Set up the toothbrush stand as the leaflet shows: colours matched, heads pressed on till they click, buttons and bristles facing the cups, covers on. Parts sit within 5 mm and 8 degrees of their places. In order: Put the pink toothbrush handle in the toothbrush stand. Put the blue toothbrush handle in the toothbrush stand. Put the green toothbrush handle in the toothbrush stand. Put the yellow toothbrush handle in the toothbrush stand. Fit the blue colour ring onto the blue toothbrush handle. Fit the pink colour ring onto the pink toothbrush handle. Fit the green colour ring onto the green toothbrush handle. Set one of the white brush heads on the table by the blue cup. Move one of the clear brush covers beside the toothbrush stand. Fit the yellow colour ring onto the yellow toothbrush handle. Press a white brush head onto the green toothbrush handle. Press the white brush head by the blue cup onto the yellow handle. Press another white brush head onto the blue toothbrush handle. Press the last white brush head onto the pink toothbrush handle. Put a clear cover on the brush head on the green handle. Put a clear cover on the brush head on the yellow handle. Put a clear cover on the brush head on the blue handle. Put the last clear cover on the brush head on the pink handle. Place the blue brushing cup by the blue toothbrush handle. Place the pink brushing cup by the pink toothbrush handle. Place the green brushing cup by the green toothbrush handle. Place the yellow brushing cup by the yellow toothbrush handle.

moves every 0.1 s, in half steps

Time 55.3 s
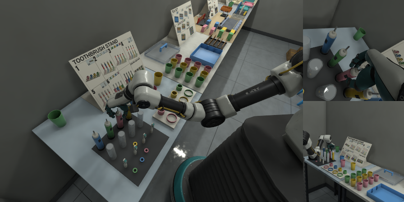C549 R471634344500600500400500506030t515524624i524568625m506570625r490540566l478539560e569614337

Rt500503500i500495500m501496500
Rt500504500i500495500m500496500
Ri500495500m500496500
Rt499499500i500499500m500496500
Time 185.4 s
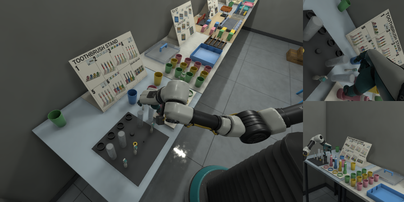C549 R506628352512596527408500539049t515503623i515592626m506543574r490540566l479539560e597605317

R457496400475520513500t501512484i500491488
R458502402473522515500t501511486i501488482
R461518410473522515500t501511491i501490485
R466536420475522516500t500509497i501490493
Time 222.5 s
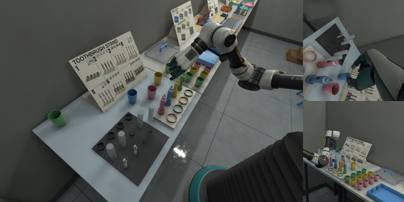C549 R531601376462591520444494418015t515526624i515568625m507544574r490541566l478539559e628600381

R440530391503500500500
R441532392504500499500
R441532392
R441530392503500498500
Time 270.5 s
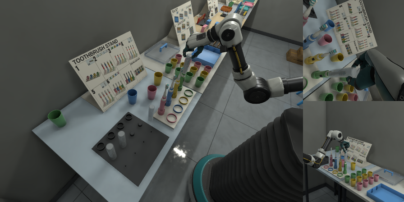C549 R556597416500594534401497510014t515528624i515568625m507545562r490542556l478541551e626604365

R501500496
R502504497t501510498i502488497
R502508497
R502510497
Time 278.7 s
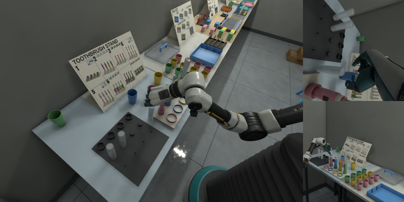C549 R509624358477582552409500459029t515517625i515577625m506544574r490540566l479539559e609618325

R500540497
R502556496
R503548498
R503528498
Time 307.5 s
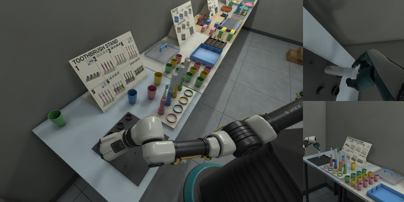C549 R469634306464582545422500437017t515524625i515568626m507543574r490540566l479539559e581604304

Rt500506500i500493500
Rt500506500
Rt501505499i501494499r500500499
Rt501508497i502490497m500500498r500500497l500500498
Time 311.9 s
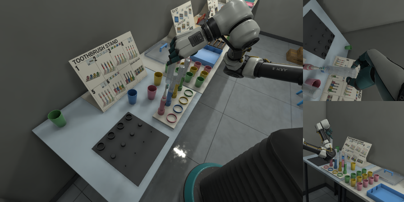C549 R525574367464582544423500437014t516526625i516565626m507545563r489543556l478542551e607590390

R497526495
R498544496
R498556496499500498500
R499568498
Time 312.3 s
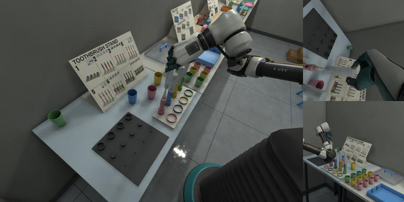C549 R524583367464582544423500437014t516526625i516565626m507545563r489543556l478542551e613590392

R499574498
R498566496
R498552496
R498530496
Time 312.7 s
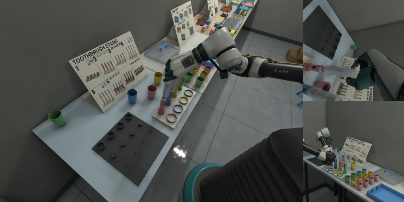C549 R524595367464583544423500437014t516526625i516565626m507545563r489543556l478542551e620593394

hold
hold
hold
R500498496502500499500
R500500496
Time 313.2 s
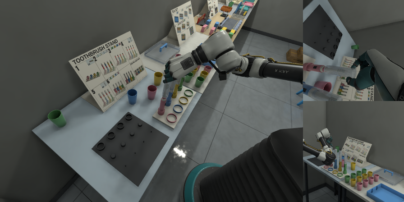C549 R524597367464582544423500437014t516526625i516565626m507545563r489543556l478542551e621593394

R499504494502500499500
R498506496
R500510496
R501510497
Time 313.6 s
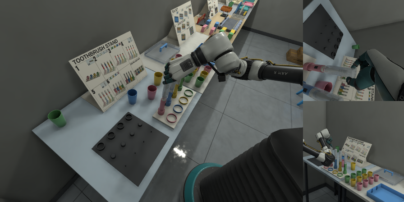C549 R524598367465582545423501437014t516526625i516565626m507545563r489543556l478542551e620596392

R500510496
R500510496
R500512496
R501510497
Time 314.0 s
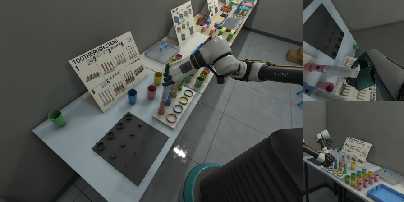C549 R524601367465582545423501437014t516526625i516565626m507545563r489543556l478542551e621597392

R501510497
R499496498
hold
hold
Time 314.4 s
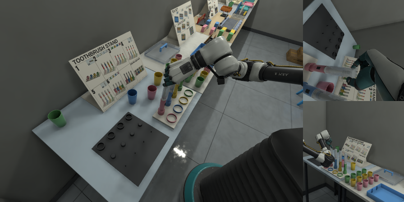C549 R524601367465582545423501437014t516526625i516565626m507545563r489543556l478542551e621597392

hold
hold
hold
R500492496
R499490498
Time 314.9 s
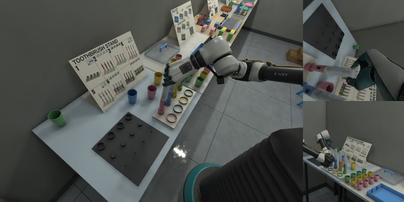C549 R524601367465582545423501437014t516526625i516565626m507545563r489543556l478542551e621598392

R498488496
hold
hold
hold
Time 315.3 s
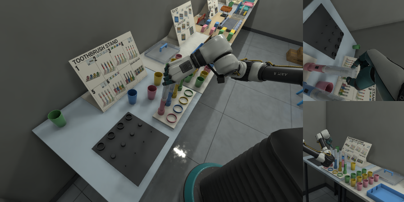C549 R524600367465582545423501437014t516526625i516565626m507545563r489543556l478542551e620597391

R501498497
hold
R501502497502500499500
R500506496
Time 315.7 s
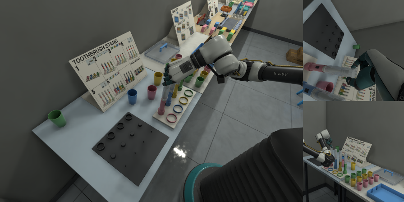C549 R524600367465582545423502437014t516526625i516565626m507545563r489543556l478542551e621597391

R500510496
R501510497
R499510498
R499510498
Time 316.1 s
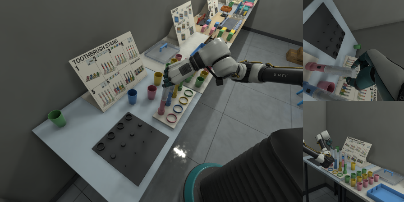C549 R524603367465582545423502437014t516526625i516565626m507545563r489543556l478542551e621599390

R500510496
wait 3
R499500498
hold
Rt501506499i501494499
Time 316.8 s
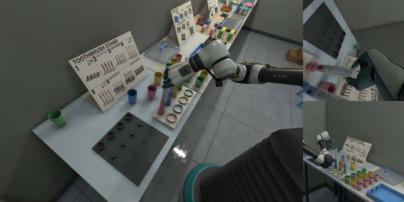C549 R524604367465582545423502437014t516526625i516565626m507545563r489543556l478542551e622600390

Rt501500500i501500500
Rt500498500i500502500
Rt500496500i500504500
Rt500492500i500509500m500499503r500499502l500499501
Rt500495500i500508500m500500506r501496504l501498505
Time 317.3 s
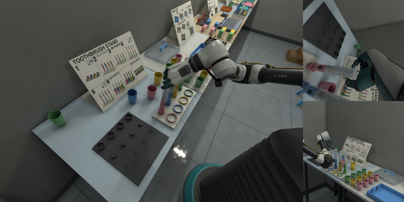C549 R524604367465582545423502437024t516519625i516572626m507544565r490542557l478542552e622600390

Ri499504500m500499507r500499505l501499503
Rt499500500m499500506r500499503l501499505
Rm499500505r500501504l501499504
Rt500501500
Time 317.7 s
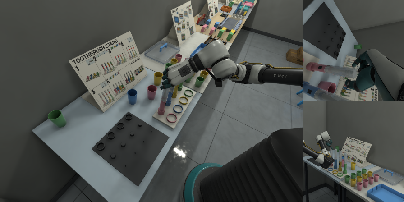C549 R524604367465582545423502437026t515518625i515574626m506544573r490541562l479540558e622600390

R500488496t500490500i500510500m500500502r500501503l500499502
R500472496t500485500i500515500r500500502
R496458497502502499500l500500501
R489452501503504501500t500493499r500499501
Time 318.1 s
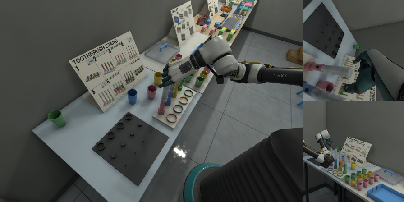C549 R524599367466582546422502437046t515505625i515589626m506544574r490541565l478539559e620599390

R473468509503510501500r500499501
R451496519504520503500
R433524526504528505500
R423542529507534505500
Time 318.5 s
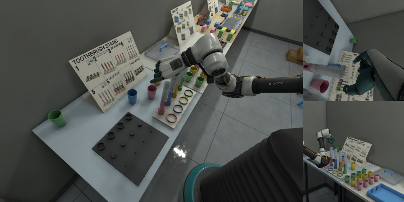C549 R514600372470581551415501448048t515504624i515589626m506544574r490540566l478539560e607609374

R424550531509538505500
R428552531509540505500
R432552529512542505500
R433552531512540505500
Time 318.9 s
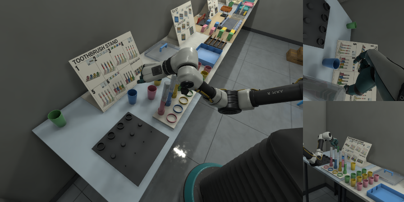C549 R501610378483577561404502472048t515504624i515589626m506544574r490540566l478539560e597615354

R432556529513540505500
R431558531511540504500
R434562528511538504500
R440560527511534504500
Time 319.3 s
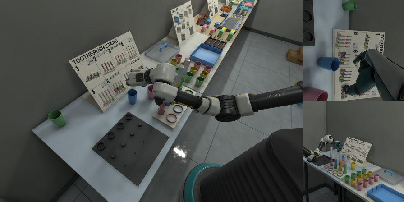C549 R490620383497574567400502494048t515504624i515589626m506544574r490540566l478539560e587611342

R449560523511530504500
R465556515508522503500
R482550509505514502500
R495532503
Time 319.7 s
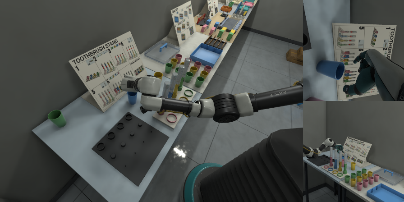C549 R482632387508571570401501510048t515504624i515589626m506544574r490540566l478539560e580605337

hold
hold
hold
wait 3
R505496502
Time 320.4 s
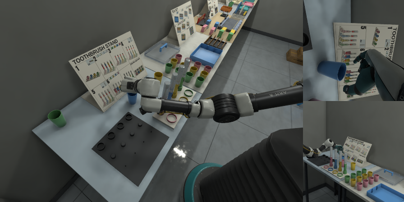C549 R482633387507571571401500510048t515504624i515589626m506544574r490540566l478539560e580605337

hold
hold
hold
R504518498
R503540496
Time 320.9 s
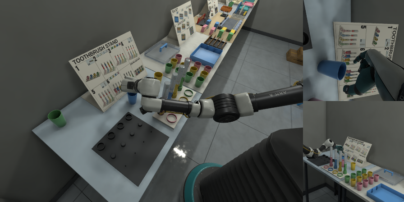C549 R482633387507571571401500510048t515504624i515589626m506544574r490540566l478539560e580605337

R505554496
R503546496
R504526498
R504510498
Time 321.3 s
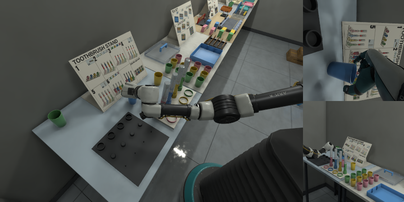C549 R482643387508570571401501510048t515504624i515589626m506544574r490540566l478539560e581606336

hold
Rt500506500i500497499
hold
Rt500506500i500496500
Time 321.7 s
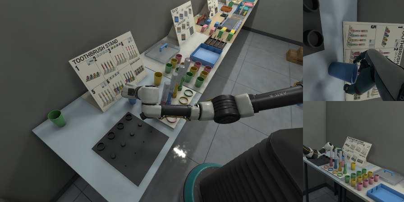C549 R482643387507570571401500510042t515508624i515587625m506544574r490540566l478539560e581606336

Rt500505500i500494500
Rt500505500i500494500
Ri500495500
Rt500503500i500495500
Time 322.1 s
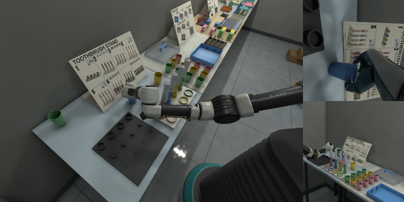C549 R482643387507571571401500510034t515513624i515580625m506544574r490540566l478539560e581606336

Rt500503500i500495500
Rt500499500i500499500
Rt500504500i500496500
Rt501509499i501492499m500500497r500500497l500500498
Rt501512499i501489499l501500497
Rm500500497r500500497
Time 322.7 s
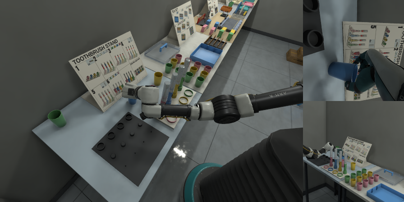C549 R482643387507571571401500510031t515514624i515577625m506544572r490540564l478539558e581606336

Rt501513498i501488498m500500497r500500497l501501497
R502486499m500500497
R502468499m500500497r500500497l500500498
R502438499t500512499m500500497r500500497l500500498
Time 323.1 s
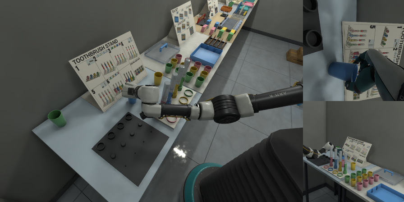C549 R482641387507570571401500510030t515515624i515577625m506544568r490540560l479540555e581606337

R503410496
R503386496m500500497r500501498l500501498
R501374497
R502368499
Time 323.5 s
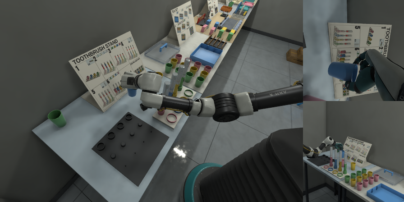C549 R482626387507570571400500510030t515515624i515577625m506544565r490541558l479541553e579603337

R504368498m500501498r499501499l500501499
R508370494
R512372488
R519380475r500501499l500500499
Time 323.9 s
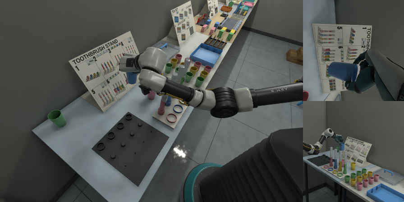C549 R483602387507571571400500510031t515515624i515577625m506545563r490542557l478542552e574596337

R529392464
R543412448
R556432433
R572456418
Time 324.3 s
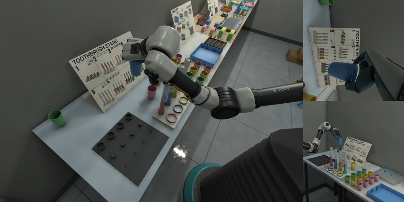C549 R490583378507571571400500510031t515515624i515577625m506545563r490542556l478542551e572594333

R581476411
R593490417
R602498430502502499500
R611500455
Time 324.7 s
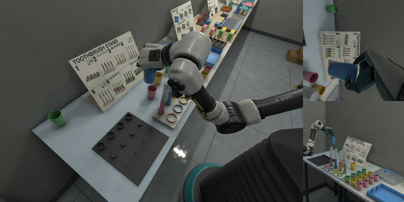C549 R506580363506570571400499510031t515515624i515577625m506545563r490542556l478542551e577602322

R618500482
R619498511
R616500533
R608510543
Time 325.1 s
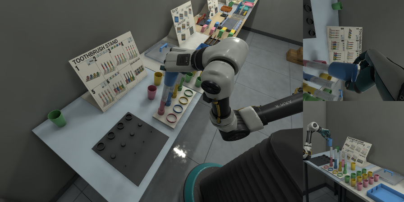C549 R527580363507570571400499510031t515515624i515577625m506545563r490542556l478542551e585611322

R601524547
R587546542
R572568534
R554592525
